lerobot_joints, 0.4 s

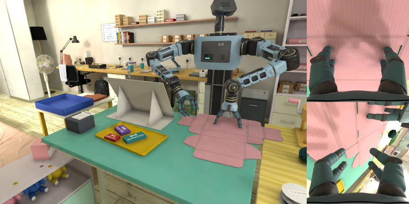R joints 71 46 -101 102 78 -21 -28, 496 -28 86, 31 68 -66, -3 70 71, 54, tips 19 -35 131, 19 35 131, -19 35 131, -19 -36 131. L joints 78 45 -110 106 72 -65 -19, 413 169 14, 1 0 -100, -8 100 0, 112, tips 18 67 131, 19 -67 131, -19 -67 131, -19 67 131. Torso joints 715. Base. Camera 1484 315 493, -81 -49 -32, -51 86 -3
{"right_j1.pos": 71.0, "right_j2.pos": 45.6, "right_j3.pos": -101.3, "right_j4.pos": 102.4, "right_j5.pos": 77.9, "right_j6.pos": -21.0, "right_j7.pos": -27.9, "right_grip.pos": 48, "right_thumb_x.pos": 18.6, "right_thumb_y.pos": -35.3, "right_thumb_z.pos": 131.3, "right_index_x.pos": 18.6, "right_index_y.pos": 34.7, "right_index_z.pos": 131.3, "right_middle_x.pos": -18.6, "right_middle_y.pos": 34.7, "right_middle_z.pos": 131.3, "right_ring_x.pos": -18.6, "right_ring_y.pos": -35.6, "right_ring_z.pos": 131.1, "left_j1.pos": 77.6, "left_j2.pos": 44.8, "left_j3.pos": -109.8, "left_j4.pos": 106.2, "left_j5.pos": 71.7, "left_j6.pos": -65.4, "left_j7.pos": -18.6, "left_grip.pos": 100, "left_thumb_x.pos": 18.1, "left_thumb_y.pos": 66.8, "left_thumb_z.pos": 130.7, "left_index_x.pos": 18.6, "left_index_y.pos": -67.2, "left_index_z.pos": 130.6, "left_middle_x.pos": -18.6, "left_middle_y.pos": -67.0, "left_middle_z.pos": 130.7, "left_ring_x.pos": -18.6, "left_ring_y.pos": 67.1, "left_ring_z.pos": 130.6, "t1.pos": 715.4, "forward.pos": 0.0, "left.pos": 0.0, "turn_left.pos": 0.0}

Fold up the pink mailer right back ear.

{"right_j1.pos": 70.9, "right_j2.pos": 45.5, "right_j3.pos": -101.3, "right_j4.pos": 102.0, "right_j5.pos": 77.6, "right_j6.pos": -20.5, "right_j7.pos": -27.6, "right_grip.pos": 49, "right_thumb_x.pos": 18.6, "right_thumb_y.pos": -35.5, "right_thumb_z.pos": 131.3, "right_index_x.pos": 18.6, "right_index_y.pos": 34.9, "right_index_z.pos": 131.4, "right_middle_x.pos": -18.6, "right_middle_y.pos": 34.9, "right_middle_z.pos": 131.4, "right_ring_x.pos": -18.6, "right_ring_y.pos": -35.8, "right_ring_z.pos": 131.4, "left_j1.pos": 77.4, "left_j2.pos": 49.8, "left_j3.pos": -113.6, "left_j4.pos": 116.7, "left_j5.pos": 66.0, "left_j6.pos": -64.7, "left_j7.pos": -16.2, "left_grip.pos": 92, "left_thumb_x.pos": 19.1, "left_thumb_y.pos": 65.0, "left_thumb_z.pos": 131.7, "left_index_x.pos": 18.6, "left_index_y.pos": -64.3, "left_index_z.pos": 131.6, "left_middle_x.pos": -18.6, "left_middle_y.pos": -65.0, "left_middle_z.pos": 131.7, "left_ring_x.pos": -18.6, "left_ring_y.pos": 65.0, "left_ring_z.pos": 131.6, "t1.pos": 714.2, "forward.pos": 0.0, "left.pos": 0.0, "turn_left.pos": 0.0}
